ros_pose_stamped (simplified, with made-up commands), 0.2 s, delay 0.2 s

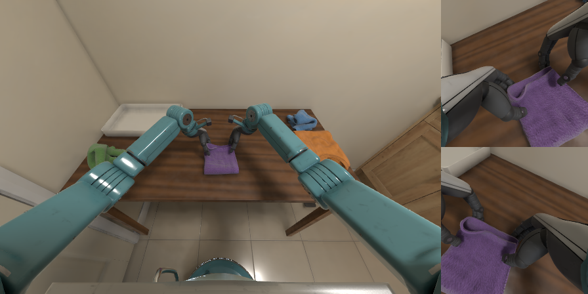R 597 -50 843, -36 35 -86, 92 0 -39, 40, tips 15 19 124, 21 74 125, 4 74 125. L 581 53 843, -37 -36 -86, -92 -1 39, 41, tips 15 -19 124, 21 -75 125, 4 -75 125. Base. Head 0 49. Camera 149 0 1352, 66 0 -75, 0 -100 0
right_pose: {position: {x: 0.5965, y: -0.0501, z: 0.8433}, orientation: {x: -0.708, y: -0.656, z: 0.014, w: 0.263}}
right_gripper: {position: 0.0402}
right_thumb: {thumb_x: 0.0149, thumb_y: 0.0192, thumb_z: 0.1241}
right_index: {index_x: 0.0210, index_y: 0.0744, index_z: 0.1250}
right_middle: {middle_x: 0.0039, middle_y: 0.0744, middle_z: 0.1251}
left_pose: {position: {x: 0.5812, y: 0.0534, z: 0.8433}, orientation: {x: 0.709, y: -0.654, z: -0.014, w: 0.264}}
left_gripper: {position: 0.0411}
left_thumb: {thumb_x: 0.0148, thumb_y: -0.0188, thumb_z: 0.1239}
left_index: {index_x: 0.0213, index_y: -0.0747, index_z: 0.1253}
left_middle: {middle_x: 0.0039, middle_y: -0.0751, middle_z: 0.1252}
base: {forward: 0.0000, left: 0.0000, turn_left: 0.000}
head: {pan: -0.001, tilt: 0.849}

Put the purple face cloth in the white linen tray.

right_pose: {position: {x: 0.6149, y: -0.0495, z: 0.8478}, orientation: {x: -0.706, y: -0.678, z: -0.053, w: 0.199}}
right_gripper: {position: 0.0413}
right_thumb: {thumb_x: 0.0150, thumb_y: 0.0183, thumb_z: 0.1241}
right_index: {index_x: 0.0210, index_y: 0.0748, index_z: 0.1249}
right_middle: {middle_x: 0.0039, middle_y: 0.0748, middle_z: 0.1250}
left_pose: {position: {x: 0.5994, y: 0.0537, z: 0.8474}, orientation: {x: 0.707, y: -0.676, z: 0.051, w: 0.202}}
left_gripper: {position: 0.0422}
left_thumb: {thumb_x: 0.0149, thumb_y: -0.0180, thumb_z: 0.1239}
left_index: {index_x: 0.0212, index_y: -0.0750, index_z: 0.1253}
left_middle: {middle_x: 0.0039, middle_y: -0.0756, middle_z: 0.1251}
base: {forward: -0.0001, left: 0.0000, turn_left: 0.000}
head: {pan: 0.001, tilt: 0.850}
